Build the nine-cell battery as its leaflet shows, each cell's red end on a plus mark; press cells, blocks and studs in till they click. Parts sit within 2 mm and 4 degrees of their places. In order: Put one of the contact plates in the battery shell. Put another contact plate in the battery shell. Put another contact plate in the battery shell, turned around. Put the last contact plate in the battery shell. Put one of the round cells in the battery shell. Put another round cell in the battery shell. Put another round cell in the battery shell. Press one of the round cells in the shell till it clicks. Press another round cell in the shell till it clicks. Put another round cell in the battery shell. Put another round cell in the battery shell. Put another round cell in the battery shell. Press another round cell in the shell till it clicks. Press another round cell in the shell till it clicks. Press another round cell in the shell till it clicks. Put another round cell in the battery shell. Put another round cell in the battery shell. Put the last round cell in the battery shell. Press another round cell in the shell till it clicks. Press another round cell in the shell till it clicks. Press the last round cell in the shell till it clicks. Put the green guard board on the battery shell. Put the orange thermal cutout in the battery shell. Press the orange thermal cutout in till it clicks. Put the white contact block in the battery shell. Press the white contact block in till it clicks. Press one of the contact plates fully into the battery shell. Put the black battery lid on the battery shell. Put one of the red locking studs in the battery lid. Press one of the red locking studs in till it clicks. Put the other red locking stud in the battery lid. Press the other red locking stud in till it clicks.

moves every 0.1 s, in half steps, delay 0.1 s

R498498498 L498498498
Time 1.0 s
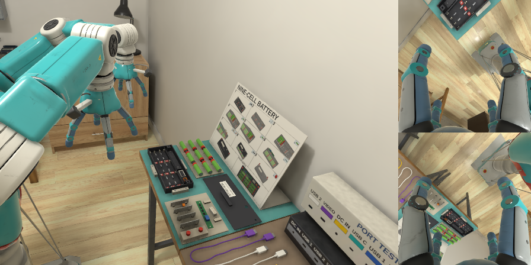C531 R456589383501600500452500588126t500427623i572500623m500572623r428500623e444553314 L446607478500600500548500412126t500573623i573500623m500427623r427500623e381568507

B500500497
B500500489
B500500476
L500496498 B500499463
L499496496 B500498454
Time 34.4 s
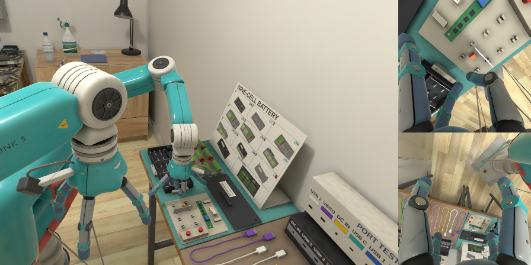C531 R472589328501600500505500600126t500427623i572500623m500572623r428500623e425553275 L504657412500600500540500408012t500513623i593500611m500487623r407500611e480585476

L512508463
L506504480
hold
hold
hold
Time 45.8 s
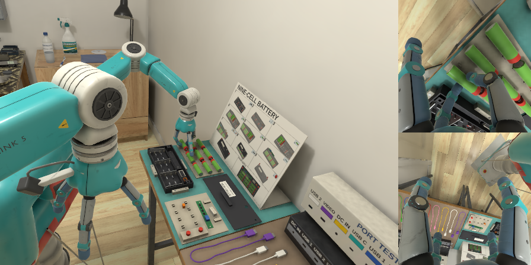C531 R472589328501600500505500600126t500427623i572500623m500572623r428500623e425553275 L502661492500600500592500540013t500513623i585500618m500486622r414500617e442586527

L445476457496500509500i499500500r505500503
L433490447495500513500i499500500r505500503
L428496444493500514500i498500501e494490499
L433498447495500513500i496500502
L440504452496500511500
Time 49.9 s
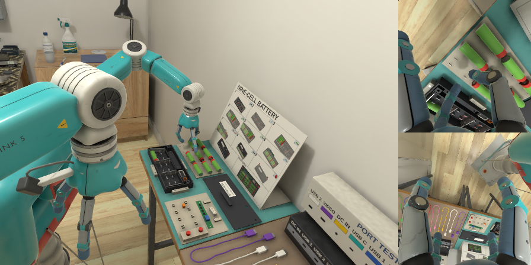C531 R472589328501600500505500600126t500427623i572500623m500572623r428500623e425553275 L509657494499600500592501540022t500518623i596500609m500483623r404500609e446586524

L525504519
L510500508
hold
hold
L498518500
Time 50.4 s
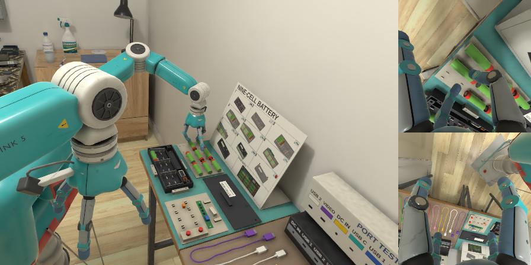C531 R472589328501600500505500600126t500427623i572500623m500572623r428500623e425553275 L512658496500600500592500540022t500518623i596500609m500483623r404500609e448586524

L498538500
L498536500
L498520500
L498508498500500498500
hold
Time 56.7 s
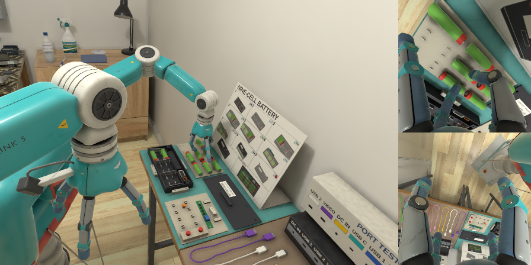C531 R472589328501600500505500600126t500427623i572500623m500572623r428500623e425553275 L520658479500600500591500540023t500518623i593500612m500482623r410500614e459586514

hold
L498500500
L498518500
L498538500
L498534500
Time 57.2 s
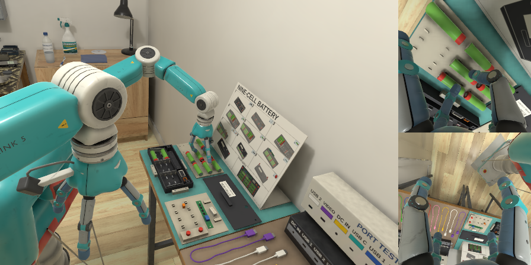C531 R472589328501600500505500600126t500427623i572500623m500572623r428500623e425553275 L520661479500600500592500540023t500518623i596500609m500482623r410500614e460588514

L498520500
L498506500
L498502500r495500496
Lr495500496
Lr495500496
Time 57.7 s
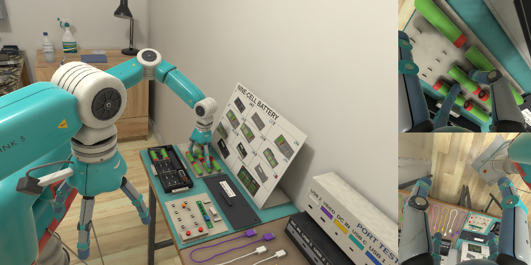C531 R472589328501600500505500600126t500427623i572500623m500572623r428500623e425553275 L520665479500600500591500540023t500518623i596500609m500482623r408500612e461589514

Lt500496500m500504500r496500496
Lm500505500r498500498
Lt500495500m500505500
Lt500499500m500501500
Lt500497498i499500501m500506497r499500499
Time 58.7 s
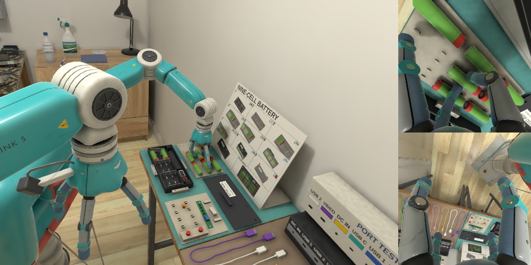C531 R472589328501600500505500600126t500427623i572500623m500572623r428500623e425553275 L520665479500600500592500540014t500514623i591500613m500487622r408500612e461589514

L496476501i494500504r506500504
L481462498i494500504r506500504
L460456494
L430468489t500493496i495500503r506500503
L407486486r506500503e448482534
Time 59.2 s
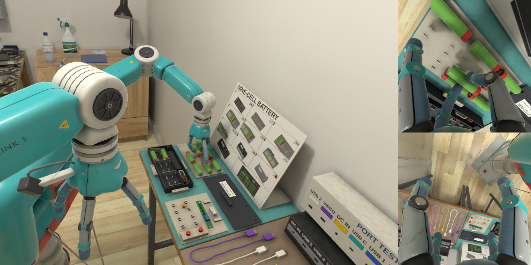C531 R472589328501600500505500600126t500427623i572500623m500572623r428500623e425553275 L516658478500600500591500540013t500513623i584500618m500487622r416500617e457586516

L398494483r506500503e444486535
L398496483i498500501r505500503e446492532
L405500486
L413504488
L434506490
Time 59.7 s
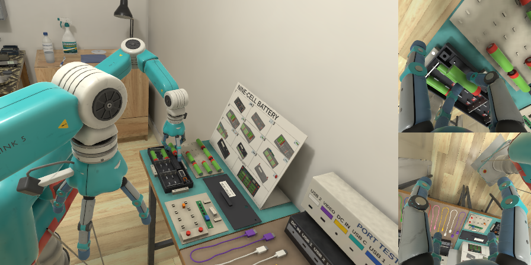C531 R472589328501600500505500600126t500427623i572500623m500572623r428500623e425553275 L488657474501600500591499540013t500513622i580500620m500487622r424500622e440583526

L457508493
L479504496
L492500500
hold
hold
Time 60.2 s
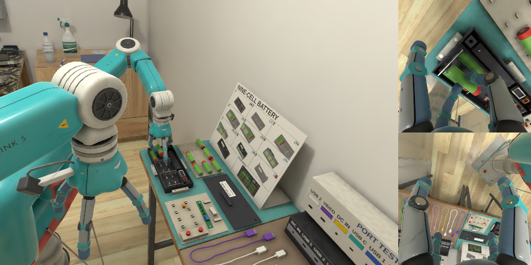C531 R472589328501600500505500600126t500427623i572500623m500572623r428500623e425553275 L480659473500600500591500540013t500513622i579500620m500487622r424500622e438584528

L500506500
L500512500
L500512500
L498510500
L498506500
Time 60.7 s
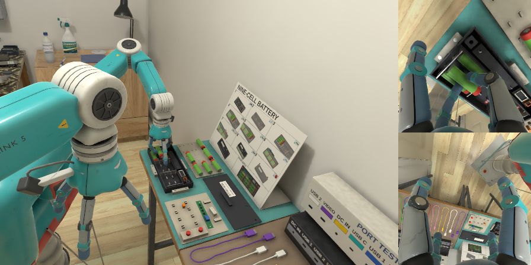C531 R472589328501600500505500600126t500427623i572500623m500572623r428500623e425553275 L480662473500600500591500540013t500513622i579500620m500487622r424500622e439585528

L498502500
L500500500
hold
hold
hold
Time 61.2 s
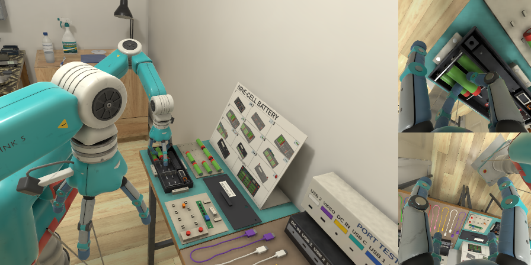C531 R472589328501600500505500600126t500427623i572500623m500572623r428500623e425553275 L480663473500600501591500540013t500513622i579500620m500487622r424500622e440585528

Lt500496498m500505498
L498496498t500501500m500501500
L498494500t500502500m500499500
L498492500t500503500m500497500
L500486500i501500499r499500499
L502480502t500502500i509500495m500497500r489500494
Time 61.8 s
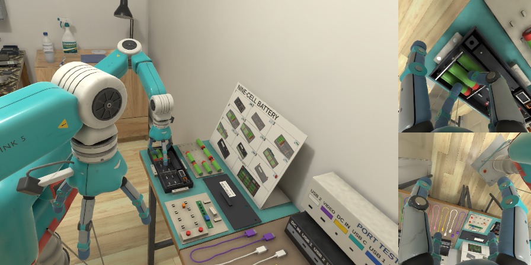C531 R472589328501600500505500600126t500427623i572500623m500572623r428500623e425553275 L480662473500600500591500540018t500516622i579500620m500485622r424500622e439585528

L516480507t500502500i511500493m500498500r485500491
L527484510i512500491m500498500r485500490
L520492508t500501501i507500494r490500493
Li507500494r493500494
hold
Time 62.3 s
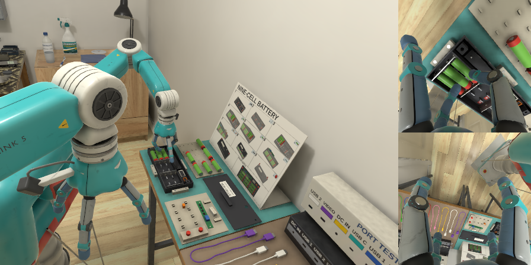C531 R472589328501600500505500600126t500427623i572500623m500572623r428500623e425553275 L484659474500600500591500540024t500519623i590500613m500482623r405500610e439584527

L498496500
Lt500495500i505500496m500503501r497500498
L502500502t500494500m500504501
L505504503t500494499m500504500
L503508503t500494500m500506500
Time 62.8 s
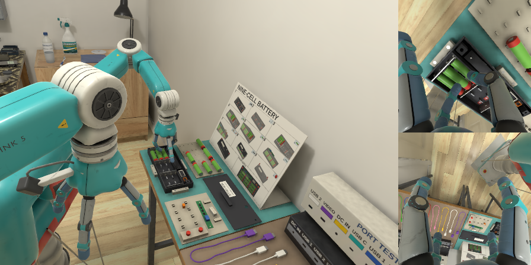C531 R472589328501600500505500600126t500427623i572500623m500572623r428500623e425553275 L485659475500600500591500540015t500513623i595500610m500485624r405500609e440584527

L500506502t500495500m500506500
L500506500t500495500m500506500
L500508498t500495500m500506500
L500520498t500495500m500506500
L498530500t500496500m500506499e511504495
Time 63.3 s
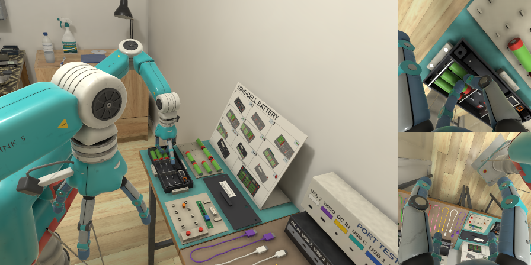C531 R472589328501600500505500600126t500427623i572500623m500572623r428500623e425553275 L485663475500600500591500540000t500505624i596500609m500493624r404500609e441585527

L498522500t500493496i499500500m500511494r501500501e506500499
L496518501t500494496i499500501r503500503e504502499
L498502500498500502500i499500501
L494486501
L478480493
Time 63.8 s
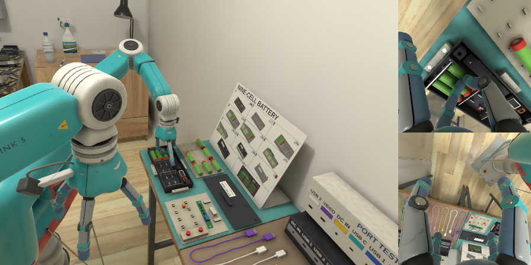C531 R472589328500600500505500600126t500427623i572500623m500572623r428500623e425553275 L485662475500600500591500541000t500504622i594500611m500494623r406500611e440585527

L462484484i499500500
L455494481t500494497i499500501m500511494
L457504483t500493496i499500501m500512493
L473520488t500492495i497500503m500513492r501500501
L489530494t500491495i499500501m500514491
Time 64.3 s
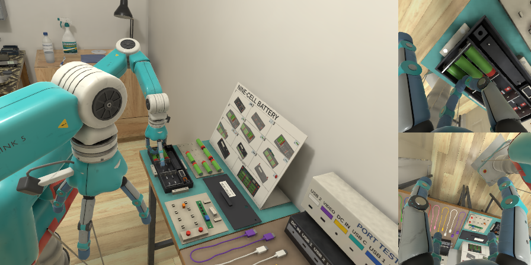C531 R471589328501600500505500600126t500427623i572500623m500572623r428500623e425553275 L475663471500600500591500540000t500504622i592500612m500495623r407500611e438585528

L498524498t500490494m500515491
L500518500t500493496m500509495
L500504500t500495497m500507497
L503488503
L516484517t500494497i501500499r499500499
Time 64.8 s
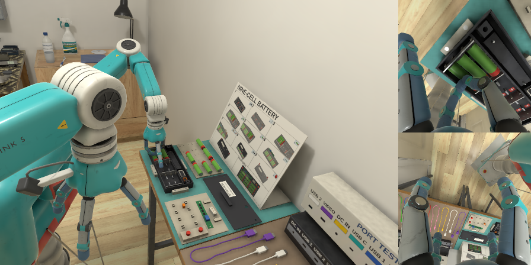C531 R472589328500600500505500600126t500427623i572500623m500572623r428500623e425553275 L475663471500600500591500540000t500504623i592500612m500495623r408500612e438585528

L525488529t500493497m500510495
L519502520t500492496i500500499m500511493r500500499
L509510504t500492495m500513492
L505508493t500491494i501500499m500514491r499500499
L504502489t500490494m500515491e516492490
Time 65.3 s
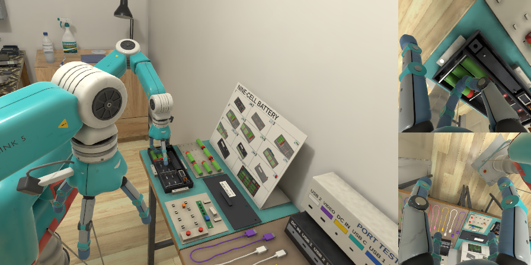C531 R472589328501600500505500600126t500427623i572500623m500572623r428500623e425553275 L479663474500600500591500540000t500503622i589500614m500495623r411500614e438586528

L505500487t500494496m500510494
L505502487t500495497m500508495
L502512491
L499520496i504500497r496500497
L500522498
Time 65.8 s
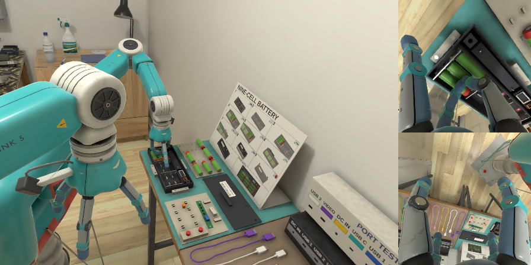C531 R471588328501600500505500600126t500427623i572500623m500572623r428500623e425552275 L480663472501600500591499541000t500503622i590500614m500494622r410500614e441584527

L500518498
L500502498
L500488498
L500484498
Lt500494497m500510495
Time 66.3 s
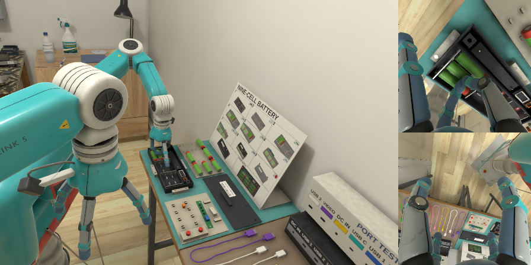C531 R472589328501600500505500600126t500427623i572500623m500572623r428500623e425553275 L480662472500600500591500540000t500504622i593500612m500494623r407500612e440584527

Lm500511494
L498498500t500492496i499500500m500512493
L500494500m500513493r501500500
L511480504t500498497i501500499m500507495r500500499
L530470508t500507500i504500497m500496499r497500498
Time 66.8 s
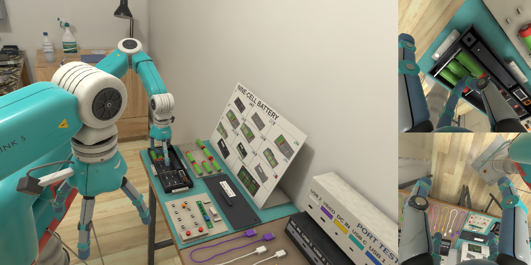C531 R472589328501600500505500600126t500427623i572500623m500572623r428500623e425553275 L481660472500600500591500540000t500504623i592500612m500495623r408500612e440584527

L558476514t500514500i504500497m500488500r495500496
L584488518m500487501
L597496524t500508501i501500499e547498471
L600498525e550498466
L599496523
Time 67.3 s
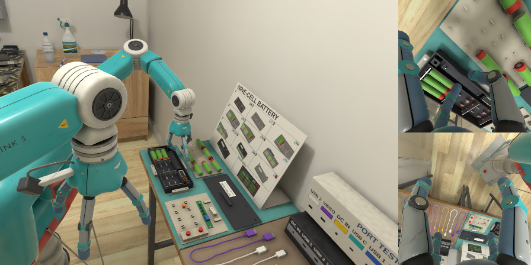C531 R472589328501600500505500600126t500427623i572500623m500572623r428500623e425553275 L504657477500600500592500540022t500518623i596500609m500482623r404500608e449583521

L597498522
L591500521
L580502519
L561502515
L541504509
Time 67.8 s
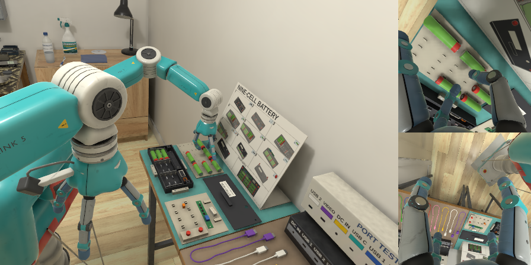C531 R472589328501600500505500600126t500427623i572500623m500572623r428500623e425553275 L526657482500600500592500540023t500518623i596500609m500482623r404500608e462587512

L520502506
hold
hold
hold
L498520498
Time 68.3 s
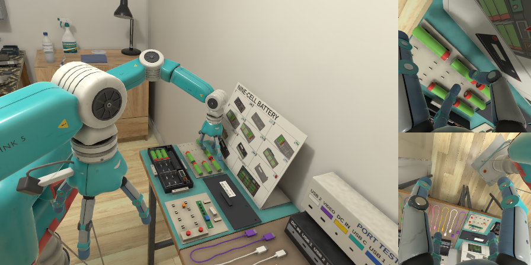C531 R472589328501600500505500600126t500427623i572500623m500572623r428500623e425553275 L529658483500600500592500540023t500518623i596500609m500482623r404500608e464588511

L498540498
L498536500
L498520500
hold
L498500500
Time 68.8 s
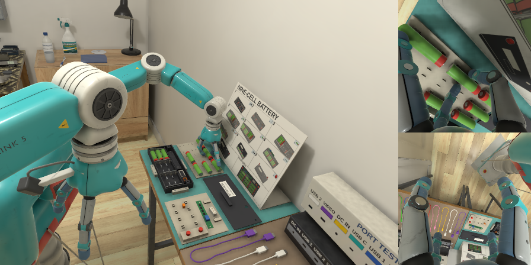C531 R472589328501600500505500600126t500427623i572500623m500572623r428500623e425553275 L529665483500600500592500540023t500518623i596500609m500482623r404500608e465591511

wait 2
Lt500495500m500504501
Lt500494500
Lt500494500m500505500
Lt500498499m500503498
Lt500495497i498500502m500507496r502500502
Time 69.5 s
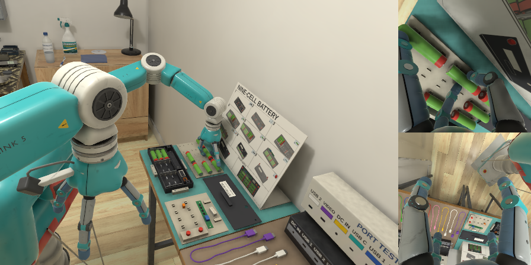C531 R472589328501600500505500600126t500427623i572500623m500572623r428500623e425553275 L529665483500600500591500540016t500514624i596500609m500485624r404500608e465591511

Lt500492495i495500504m500512494r505500504
hold
Lt500492496i495500504r505500504
L498492500i495500504r505500504
L498484500i495500504r505500504
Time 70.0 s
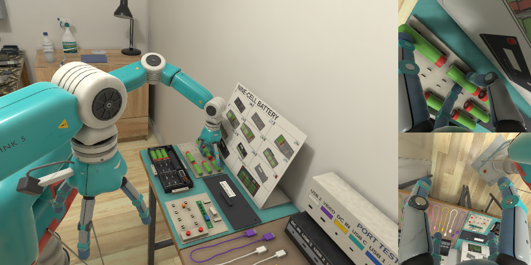C531 R472589328501600500505500600126t500427623i572500623m500572623r428500623e425553275 L529665483500600500592500540014t500513623i593500612m500486623r407500612e465591511

L496474499i495500504r505500504
L483462489i494500504r506500504
L467456479500500502500
L441468464499500504500i495500503r505500503e476474513
L419486450496500509500i495500503r505500503e474474514
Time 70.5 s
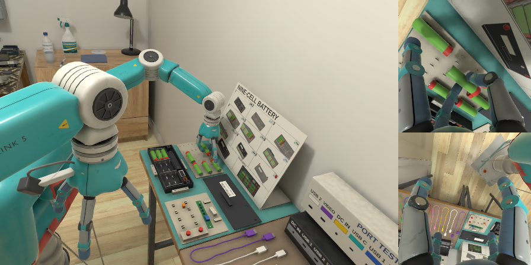C531 R472589328501600500505500600126t500427623i572500623m500572623r428500623e425553275 L524657480500600500592501540014t500513623i584500617m500486623r415500617e461586513

L410496446496500511500
L408498444496500511500
L408496444494500511500i497500501m500512494r503500501
L410496444494500511500
L417500449496500509500
